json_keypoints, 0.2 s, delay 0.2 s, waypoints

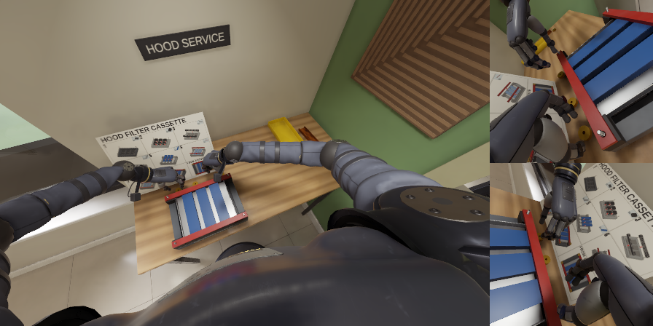R 494 0 107, 2 1 -100, 66 75 2, 38, tips 15 19 125, 23 72 125, 6 72 125, -10 41 66, -21 39 59. L 502 187 56, 0 0 -100, -7 100 0, 39, tips 15 -18 125, 24 -72 125, 6 -72 125, -10 -40 66, -21 -39 60. Base. Head -18 58. Camera 115 -21 747, 50 -16 -85, -31 -95 0
{"right": {"points": [492.0, -1.3, 226.5, 475.3, -21.7, 105.9, 513.2, 21.8, 107.1], "thumb": [15.5, 19.0, 124.5], "index": [23.2, 71.7, 125.5], "middle": [6.0, 71.8, 125.4], "ring": [-9.7, 40.7, 65.7], "little": [-21.0, 38.9, 59.4]}, "left": {"points": [502.3, 187.5, 176.5, 500.2, 216.7, 56.5, 504.5, 158.3, 56.5], "thumb": [15.1, -18.2, 124.5], "index": [23.6, -71.7, 125.3], "middle": [6.1, -71.8, 125.2], "ring": [-10.3, -39.9, 66.0], "little": [-21.1, -39.0, 59.6]}, "base": [0.0, 0.0, 0.000], "head": [-0.315, 1.013]}

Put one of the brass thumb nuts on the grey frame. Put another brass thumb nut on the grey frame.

{"right": {"points": [504.0, -25.9, 221.4, 493.5, -50.8, 101.1, 516.5, 0.9, 101.7], "thumb": [15.5, 21.4, 124.6], "index": [23.2, 72.7, 125.5], "middle": [6.0, 72.8, 125.4], "ring": [-9.7, 39.7, 65.7], "little": [-21.0, 38.9, 60.4]}, "left": {"points": [501.2, 186.7, 176.6, 500.7, 214.4, 56.8, 504.6, 160.8, 56.4], "thumb": [15.1, -21.2, 124.5], "index": [23.6, -71.9, 125.3], "middle": [6.1, -72.0, 125.2], "ring": [-9.7, -40.0, 65.8], "little": [-21.0, -38.6, 60.0]}, "base": [0.0, 0.0, -0.001], "head": [-0.318, 1.011]}
